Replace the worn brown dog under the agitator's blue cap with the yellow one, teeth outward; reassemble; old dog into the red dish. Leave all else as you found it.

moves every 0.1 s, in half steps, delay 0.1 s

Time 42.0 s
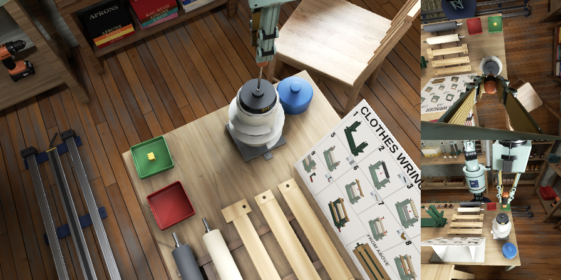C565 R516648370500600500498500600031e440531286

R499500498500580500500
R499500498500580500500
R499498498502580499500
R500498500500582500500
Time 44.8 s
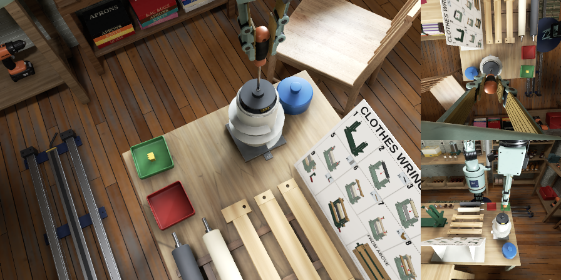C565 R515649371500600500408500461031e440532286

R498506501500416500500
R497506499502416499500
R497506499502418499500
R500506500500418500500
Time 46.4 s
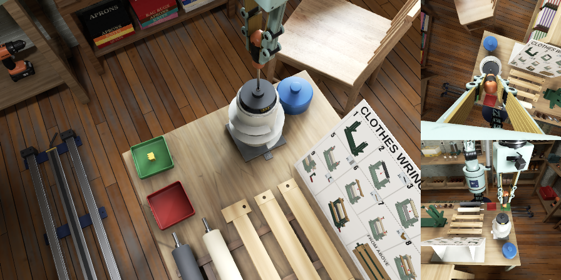C565 R515649370500600500556500417031e440531286

R500492500500534500500
R500494500502564499500
R501498502500578500500
R498500501500580500500
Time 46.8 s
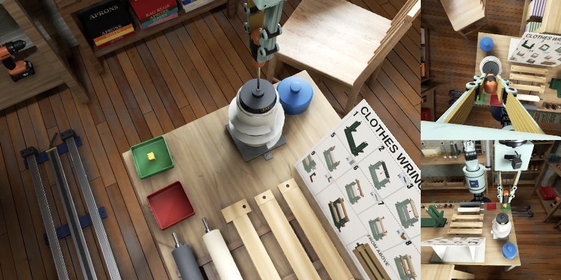C565 R515648371500600500526500404031e440531286

R501502502500580500500
R500498500500580500500
R500498500500580500500
R500500500500580500500
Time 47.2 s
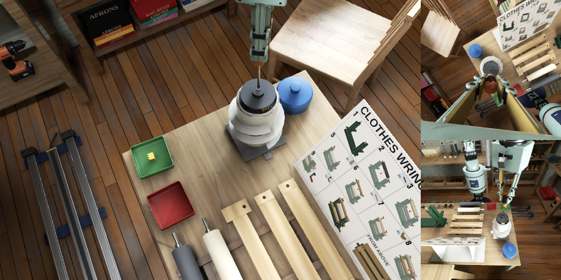C565 R515648371500600500466500406031e440531286

R501500502500580500500
R501500502500580500500
R500500500500580500500
R500500500500580500500
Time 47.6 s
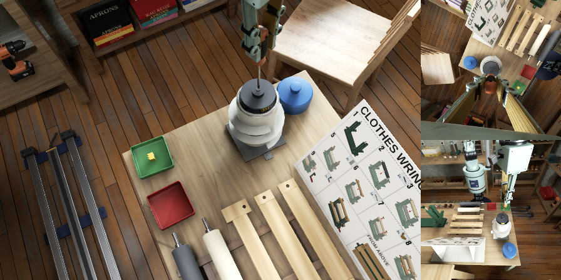C565 R515648371500600500423500437031e440531286

R503500501500580500500
R503498501500580500500
R502500499500580500500
R500500500500580500500
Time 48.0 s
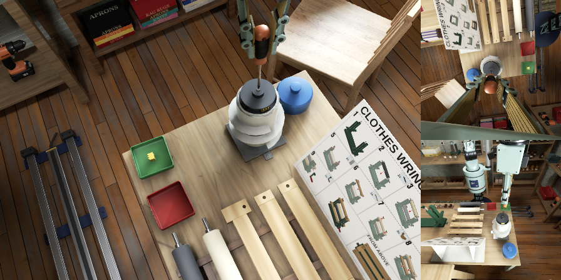C565 R516648371500600500400500501031e440531286

R500500500500580500500
R500500500500580500500
R502500499500582500500
R502500499500582500500
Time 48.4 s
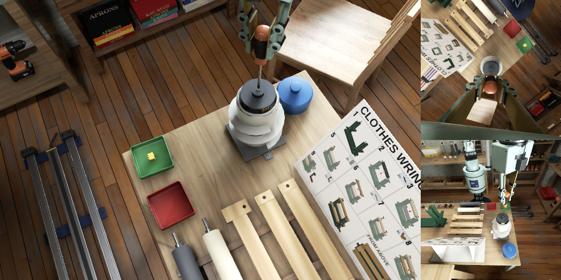C565 R516648371500600500419500558031e440531286

R499500498500580500500
R499500498500580500500
R500498500500580500500
R502498499500580500500
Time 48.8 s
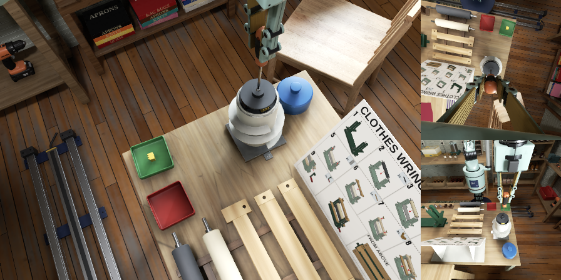C565 R516648371500600500468500595031e440531286

R499500498500580500500
R499500498502580499500
R500500500502580499500
R500498500500580500500
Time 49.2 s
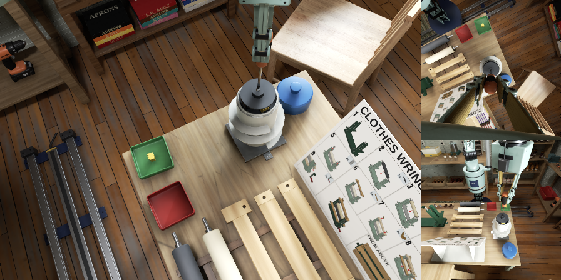C565 R516648370500600500528500596031e440531286

R499500498500580500500
R499500498500582500500
R499500498500570500500
R500508500500540500500
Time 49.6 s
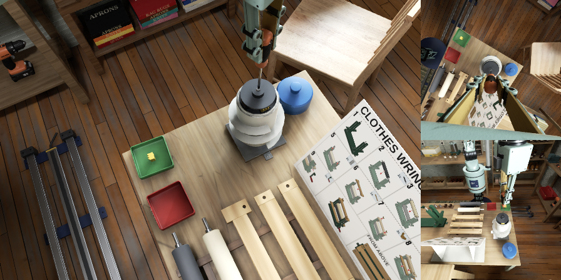C565 R516648370500600500578500562031e440531286

R498512501500502500500
R501510502500460500500
R500506500500430500500
R500506500500420500500
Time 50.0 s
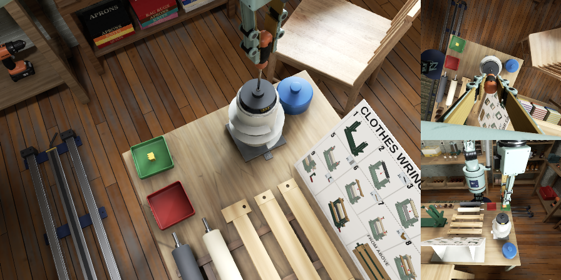C565 R516649370500600500572500570031e440531286

R500506500500418500500
R501506502500418500500
R501506502500416500500
R501506502500416500500
